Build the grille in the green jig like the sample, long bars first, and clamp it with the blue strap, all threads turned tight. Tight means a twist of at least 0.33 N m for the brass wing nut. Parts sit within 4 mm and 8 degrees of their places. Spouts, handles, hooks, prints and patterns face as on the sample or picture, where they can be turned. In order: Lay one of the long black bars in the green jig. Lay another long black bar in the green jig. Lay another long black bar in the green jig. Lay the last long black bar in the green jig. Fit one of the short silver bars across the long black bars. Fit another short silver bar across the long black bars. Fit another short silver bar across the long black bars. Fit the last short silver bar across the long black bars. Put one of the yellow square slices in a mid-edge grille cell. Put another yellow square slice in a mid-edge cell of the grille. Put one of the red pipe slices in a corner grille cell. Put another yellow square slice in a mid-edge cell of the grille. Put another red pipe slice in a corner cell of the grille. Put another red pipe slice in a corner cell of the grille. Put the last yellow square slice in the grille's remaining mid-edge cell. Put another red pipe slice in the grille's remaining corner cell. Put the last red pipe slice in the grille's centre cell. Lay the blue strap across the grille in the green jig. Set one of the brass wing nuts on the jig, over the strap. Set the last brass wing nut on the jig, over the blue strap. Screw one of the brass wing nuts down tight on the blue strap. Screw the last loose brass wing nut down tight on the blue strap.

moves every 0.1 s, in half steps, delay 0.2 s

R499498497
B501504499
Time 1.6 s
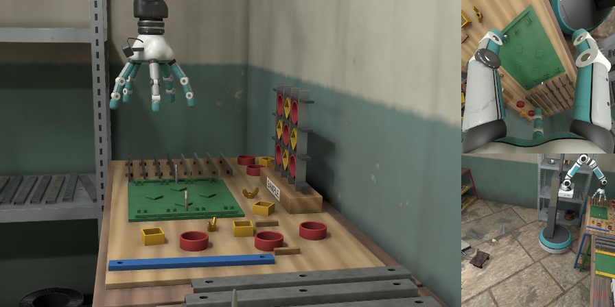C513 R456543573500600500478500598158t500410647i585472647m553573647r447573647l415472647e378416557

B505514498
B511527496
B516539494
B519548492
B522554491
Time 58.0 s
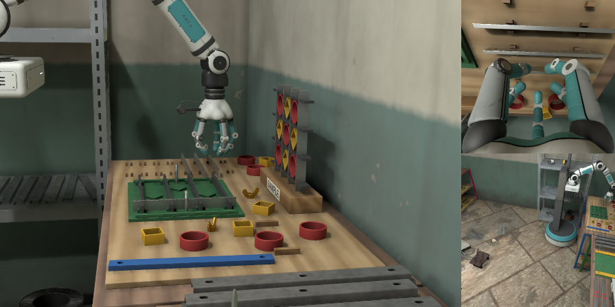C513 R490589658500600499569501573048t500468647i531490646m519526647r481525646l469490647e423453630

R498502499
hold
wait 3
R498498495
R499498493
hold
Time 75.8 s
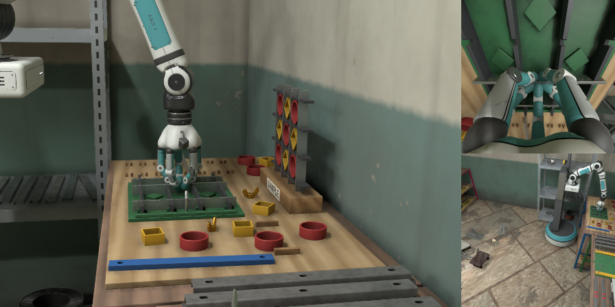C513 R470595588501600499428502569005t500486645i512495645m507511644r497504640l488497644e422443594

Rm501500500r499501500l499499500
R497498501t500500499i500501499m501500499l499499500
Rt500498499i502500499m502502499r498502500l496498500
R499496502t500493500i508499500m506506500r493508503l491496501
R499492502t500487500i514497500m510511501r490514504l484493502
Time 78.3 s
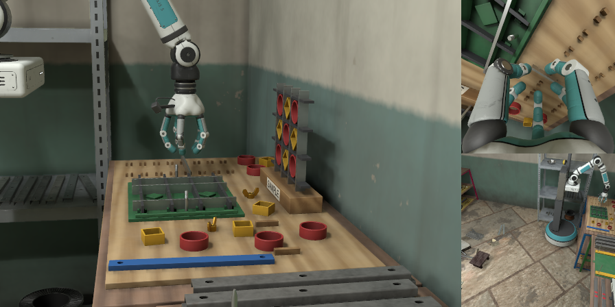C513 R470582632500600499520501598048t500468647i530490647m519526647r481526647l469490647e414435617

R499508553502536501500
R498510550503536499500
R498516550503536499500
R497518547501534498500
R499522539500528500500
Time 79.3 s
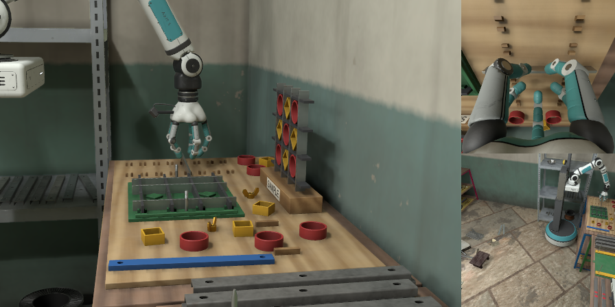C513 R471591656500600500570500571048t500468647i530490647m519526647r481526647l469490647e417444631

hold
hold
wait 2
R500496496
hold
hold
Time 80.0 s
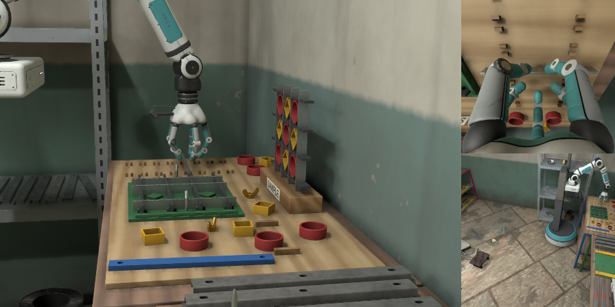C513 R471591656500600500570500571048t500468647i530490647m519526647r481526647l469490647e417445631

hold
R496510498t500504500i496501500m498497500r502497500l504502500
R496522498497500501500t500507500i493502500m496494500r504494500l507503500
R498526499t500510500i490503500m495492500r506491500l510503500
R498524499t500511500i489504500m494491500r507490500l511504500
R499514497t500511500i488504500m493490500r507490500l512504500
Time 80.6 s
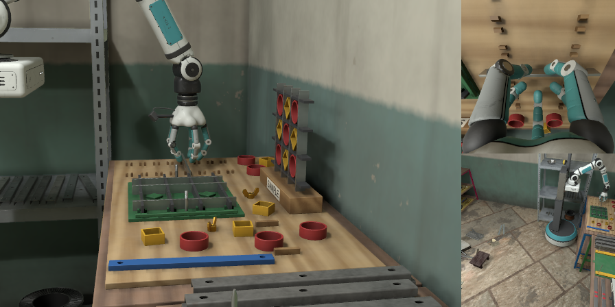C513 R470594656500600499570500571042t500471647i528491647m517524647r483524647l472491647e418447632

R499504497t500505500i494502499m495494500r504495499l506502499
R499500497t500503500m497495500r503496499l506502499
R496500498t500504498i494502497m498496498r503496497l506501497
Rt500510495i486505493m494490493r508490493l514503493
Rt500512493i482506490m492487491r510487491l516503491
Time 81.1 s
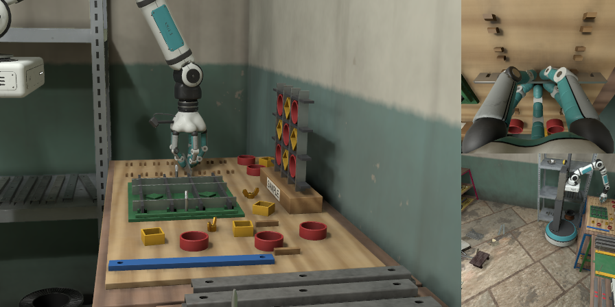C513 R470597656500600499570501571018t500482647i517494647m510515647r490513647l483495647e420449633

Ri485506491l514502492
R499496497t500511494i486506491l514501492
Rt500512493i484508490m494487491r506492493l516501490
R499494497t500511494i487507492m495489493r504493495l514500492
R498484499t500510495i488507493m496489494r504494496l513500493
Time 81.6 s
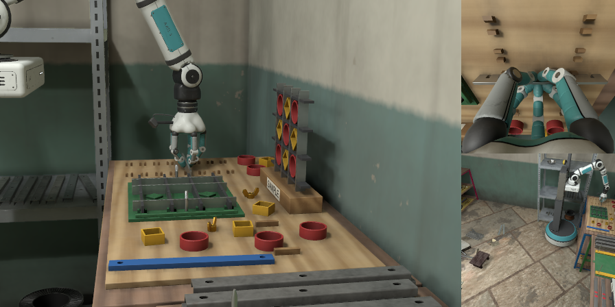C513 R470598656500600499570501571006t500486646i513494645m507512645r497505642l488498645e420449633

R500468496t500511494i486508491m495488493r505493495l515500492
R500442478501510498500i487508491m496489493r504493495l514499492
R500426458501522498500t500510494i488508492m496489494r503494496l513499493
R500432440500530500500t500511493i486508490m495488492r505493494l515499491
R499450431502534501500t500513492i484509489m494486491r506491493l517499490
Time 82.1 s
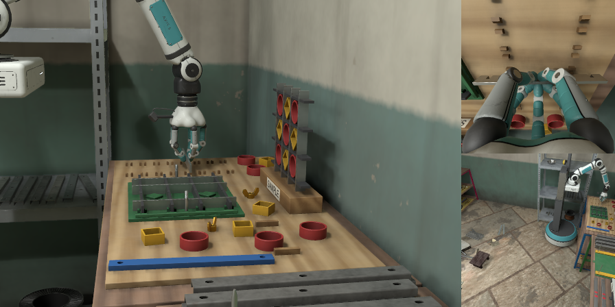C513 R470591654500600499572500569006t500486646i512495646m507511645r497505642l488498645e417444631

R500464429502538501500t500515491i482510487m493484489r507490491l519500488
R501472428500538500500l519499489
R501480428499538502500m493484490r507490492
R501484428500538500500
R501486428500538500500
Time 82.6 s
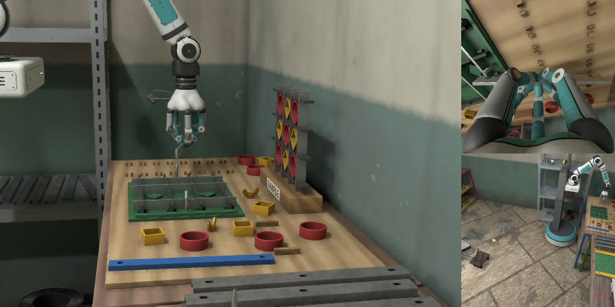C513 R471579639500600500589500546005t500486645i512495646m507511644r497505641l488498645e412434619

R501486428500536500500
R499492427500536500500i482511487m494484490r507489491l519498489
R501494428500538500500
R501494428502538501500
R501496428502536501500i483512487m495484490l519497489
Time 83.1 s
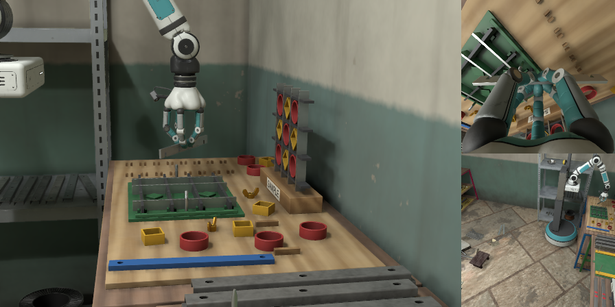C513 R471576618500600500600500509005t500486646i512495646m507511645r497504641l488498645e411431609

R501500428500536500500
R500502429500538500500
R500504429500538500500r507488490l519496490
R501506428500536500500
R501508428500536500500
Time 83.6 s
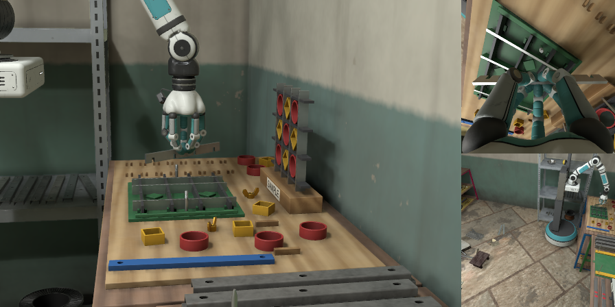C513 R472576599500600502596501474005t500486646i512495646m507511645r497504641l488498645e412431599

R500512429500538500500
R499518431499536502500i483513487m496485491l518495490
R500524434499534502500
R501530447500528500500
R500530462500520500500r508488489
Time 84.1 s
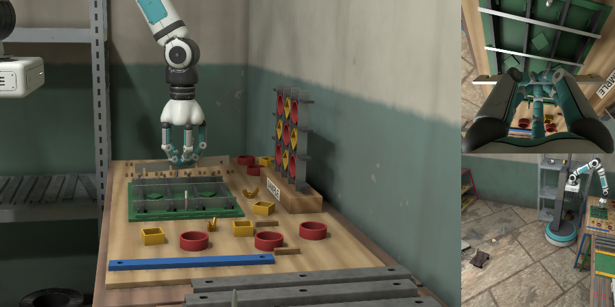C513 R472580579500600502582501442005t500486646i512495646m507511644r497504641l488497645e414435589

R499522479498510499500
R499512493
R498502499
Rt499515490m497484491r508487488l518494490
hold
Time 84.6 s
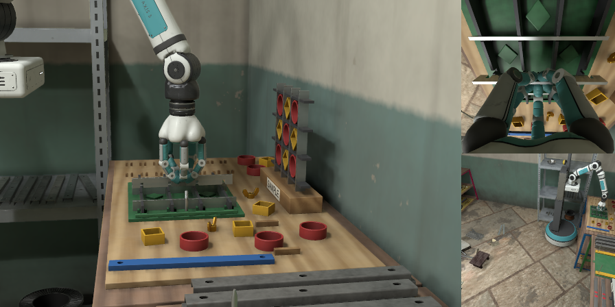C513 R473587570500600502572501430005t500486646i512495646m507511644r497504641l488497645e418440584

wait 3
R496498503t499515491i483514487m498485492l518493491
hold
hold
R500496500
hold
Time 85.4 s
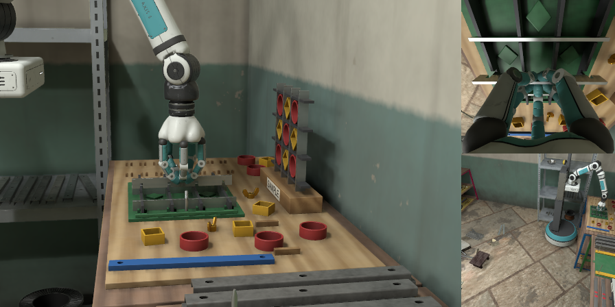C513 R473587571500600501572501430005t500486646i512495646m507511645r497504641l488497645e418440584

R498498499502500501500t499516490i483515486m499484492r508486487l518492490
R496504500
R496512500504502502500
R496512500t499515490i484515487l517492491
R498510499
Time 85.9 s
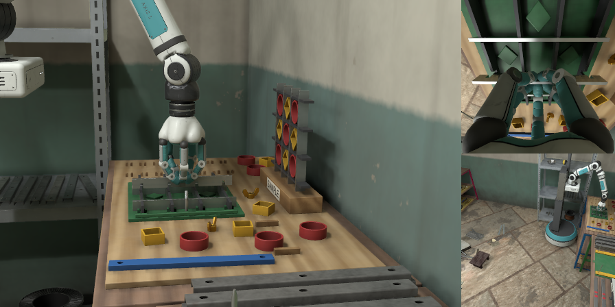C513 R473588571499600502572502430005t500486646i513495646m507511645r497504641l488497645e418440584

R498512499
R497516501
R497518501
R498516499t499516491m500484493
R498512499
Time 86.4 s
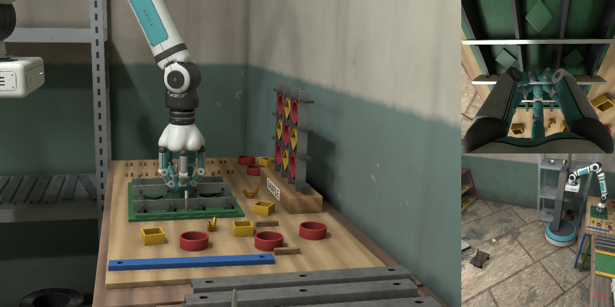C513 R472592571499600503571503430005t500486645i513495646m507511644r497504641l488497645e420444583

R497510501
hold
hold
Rt500508495i491506494m499493496r504492493l508498496
R497498501t500499500i499500500m500499500r500499500l501500500
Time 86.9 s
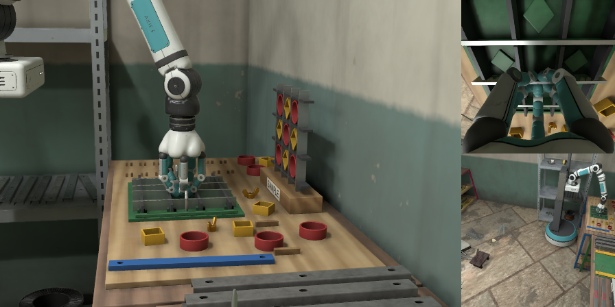C513 R472595571498600503571503430005t500486646i513495646m507511645r498504640l488497645e422446582

Ri501500500m501500500r500501500l499500500
R498498499m501500500r500501500l499499500
Rt500500499i501501499m501500499r500500499
R499498497t500499499i501501499m501500499r499501499l499498499
R498494499t500495500i505499500m503503500r496504501l495497500
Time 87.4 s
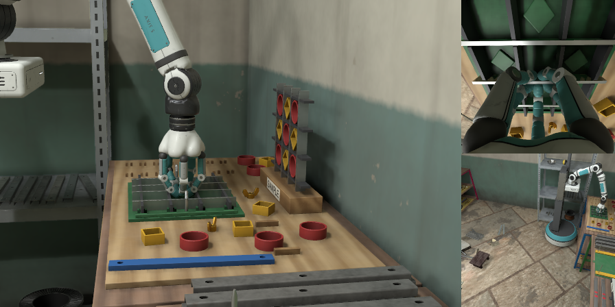C513 R472595571498600503571504430008t500484646i514493646m507513646r497505641l487498646e422446582

R498490499t500491500i510498500m506507501r492511504l488494501
R498482499t500487500i515497500m508510501r488515505l483492501
R500472496500498500500t500488500i513497500m509511501r488516504l479491500
R515456478500488500500t500489501i512497501m509511501r489515503l478492500
R530446456501478498500t500490501i511497501m508510501r490513502l486496501
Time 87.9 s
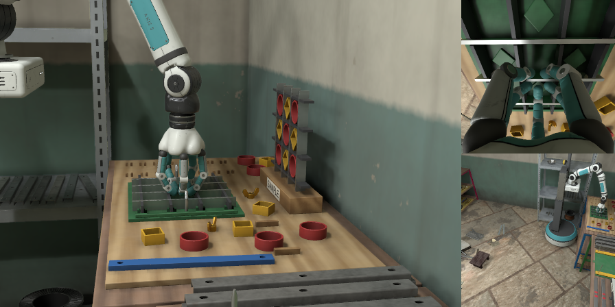C513 R472593571499600503571503430026t500475646i522492646m512518646r491513644l479493645e421444582

R543454438501470498500t500489500i511497500m508510500r491512501
R550472428498466499500t500489500i511497500m507510500r492511500l495499501
R553486426498464499500
R553492426498464499500t500496500
R552496427499464497500i502499500
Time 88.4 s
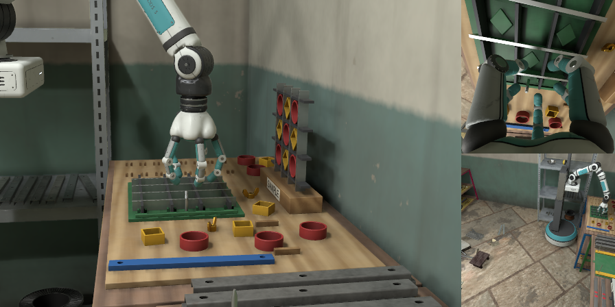C513 R481583558499600503584503446066t500458647i539487646m524533647r476533646l459486646e419443578

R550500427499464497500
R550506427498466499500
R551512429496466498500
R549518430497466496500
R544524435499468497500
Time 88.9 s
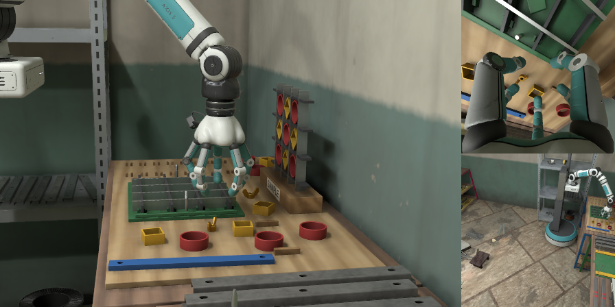C513 R494582540499600502597502474076t500454647i544486646m527537647r473537646l456486646e424456569

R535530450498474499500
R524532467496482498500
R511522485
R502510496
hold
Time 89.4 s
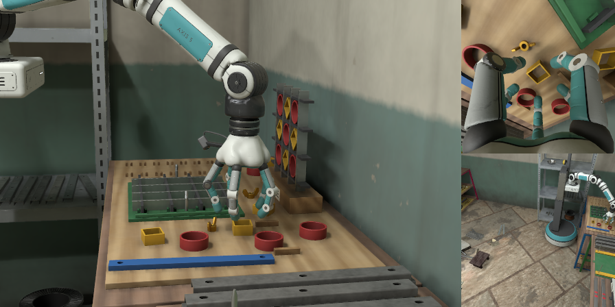C513 R507590523499600501600501504076t500454647i544486646m527537647r473537646l456486646e429476562

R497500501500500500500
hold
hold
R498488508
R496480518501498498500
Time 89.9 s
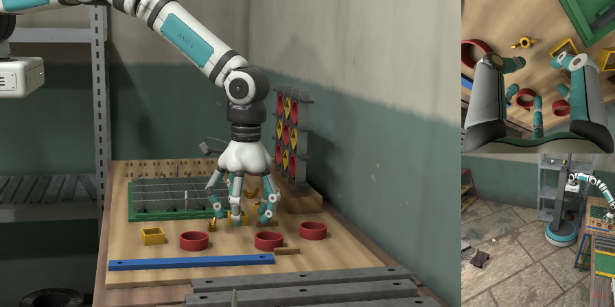C513 R507592522499600500600501504076t500454647i544486646m527537647r473537646l456486646e429478562

R494478541501494498500
R491484562498490499500
R491498562498490499500
R490510549500492500500
R494514526
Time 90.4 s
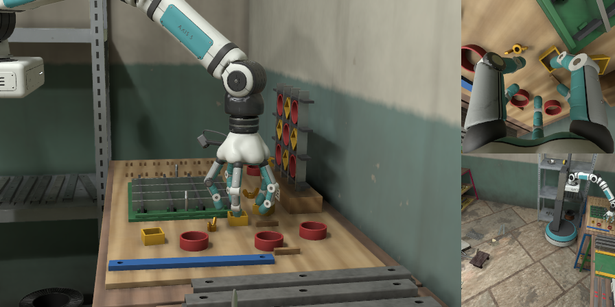C513 R507589528500600501600500507076t500454647i544486646m527537647r473537646l456486646e429470566

R498508510
hold
hold
R497498501
hold
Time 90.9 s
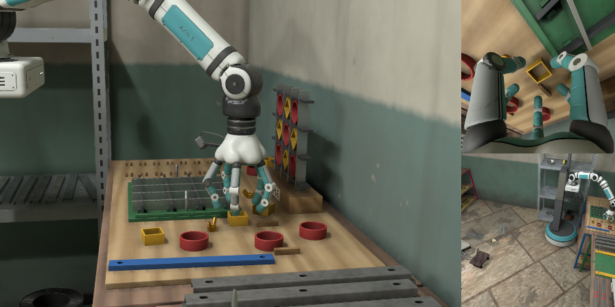C513 R506591536500600500599500512076t500454647i544486646m527537647r473537646l456486646e429469569

R497500501t500502500i499500500m499498500r501499500l501501500
R497510505t500505500i495502500m497495500r503496500l505502500
R498520510t500509500i492503500m495493500r505493500l508503500
R497524507t500511500i490503500m494491500r506492500l510503500
R496522503t500511500i489504500m493491500r507491500l511503500
R497512501t500511500i489503500m493490500r507491500l511503500
R497508501t500511500i490504500m493490500r507491500l511504500
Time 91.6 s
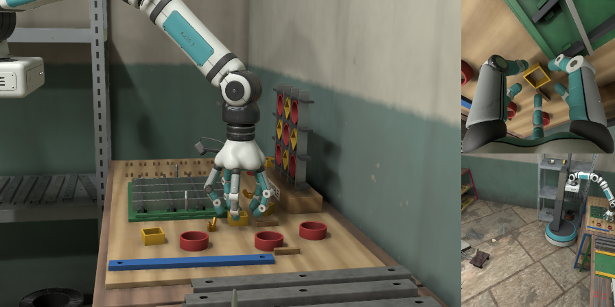C513 R505595538500600500599500512061t500462647i537488646m523531647r477532646l463488646e430471569

Rt500505500i496502500m497495500r504495500l505502500
Rt500500499i496502500m500500499r499500500l505502500
Rt500504498i497501498m497495497r502496498l503501498
Rt500509497i491503496m493490495r505491496l509503496
Rt500513495i486504493m490485493r509486493l514504493
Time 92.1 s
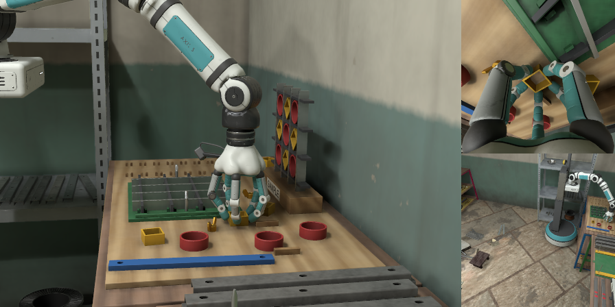C513 R505597538500600500599500512042t500471647i526491647m517524647r483524647l474492647e430472568

R497496501t500513495i486504493m491485493l514504493
R497486501m492486493
R496472503500498500500m493486493
R482456514500486500500
R467448527500476500500m494486493r506488494
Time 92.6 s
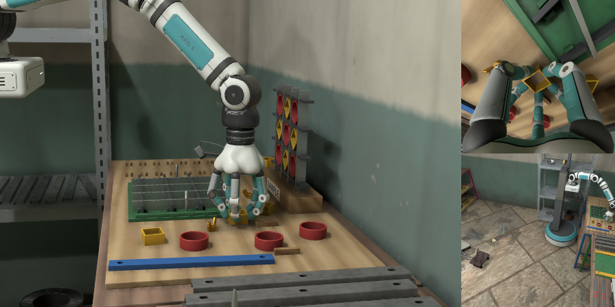C513 R505596538500600500599500512037t500473647i525492646m514522646r485522646l475492646e430472569

R458454538500470500500
R454466540500466500500
R452474541500464500500
R452480541500464500500
R452484539500464500500
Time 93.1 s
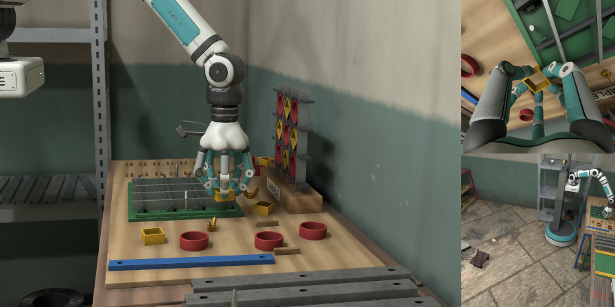C513 R496586546500600500593500536037t500473647i525492646m514522646r486522646l475492646e425456573

R452488539500464500500
R452492539500464500500t500513494m495486494r505488495
R452496539499466502500
R453502538499466502500
R457508535502468501500
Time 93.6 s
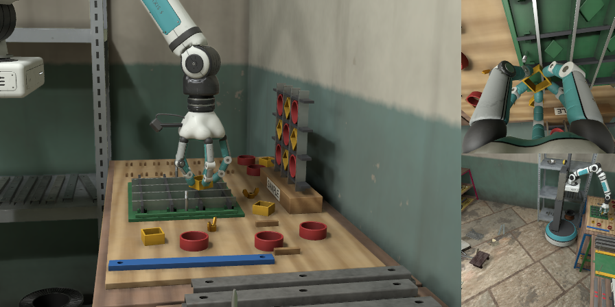C513 R484583557501600500576500565037t500473647i525492646m514522646r485522646l475492646e419444578

R465518528502474501500
R477522520500482500500m496485493r504487494
R486520511
R494510504500498500500
R498502499
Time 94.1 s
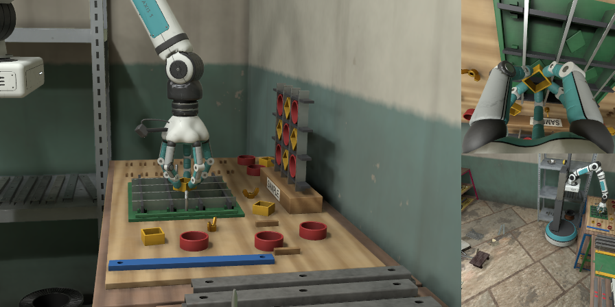C513 R475587564500600500558500581037t500473647i525492646m515522646r485522646l475492646e418441581

hold
hold
R497502501
R496506500i486503494m496486494r503487495
R496508500
R498510499
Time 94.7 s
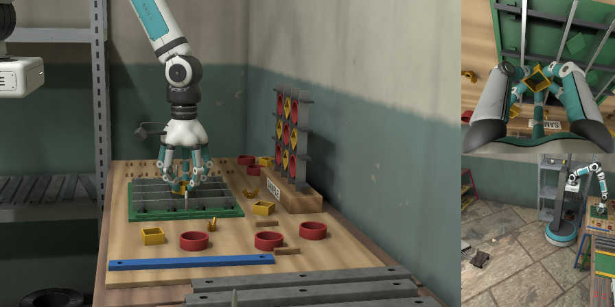C513 R475589565500600500558500581037t500472647i525492646m515521646r485522646l475492646e418442581

R498512499
R498510499
R497508501
R497504501m497486494r502487495l514504493
hold
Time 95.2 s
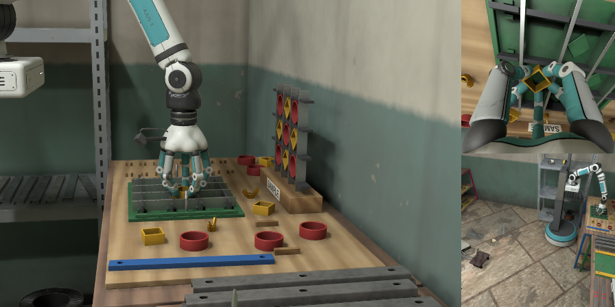C513 R474592564500600500558500581037t500472647i525491646m515521646r485522646l475492646e420444581

R498500499
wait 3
Rt500511495i489503495m497490496r502491496l511503495
R497496501t500504499i496501499m500496499r501497499l504501499
Rt500499500i501500500m501500500r500501500l499500500
Rm501500500
Rm501501500r499500500
